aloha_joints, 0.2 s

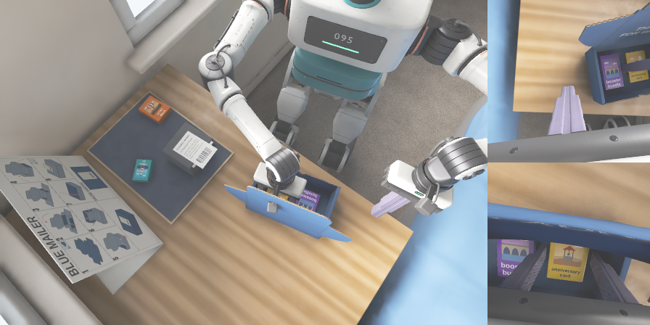R joints 89 7 -90 67 -91 90 -121, 529 -13 22, 0 0 -100, 1 -100 0, 79. L joints 100 56 -81 103 -84 89 -132, 501 239 161, 24 -17 -95, -3 -98 17, 0. Torso joints 239. Base. Camera 778 39 932, -31 -19 -93, -42 91 -5
[1.754, 0.979, -1.405, 1.801, -1.462, 1.560, -2.305, 0.00, 1.560, 0.129, -1.563, 1.172, -1.585, 1.574, -2.106, 0.62, 0.239, 0.000, 0.000, 0.000]

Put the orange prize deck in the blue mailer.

[1.754, 0.978, -1.405, 1.800, -1.463, 1.560, -2.306, 0.00, 1.643, 0.128, -1.515, 1.161, -1.533, 1.657, -2.112, 0.62, 0.239, 0.000, 0.000, 0.000]
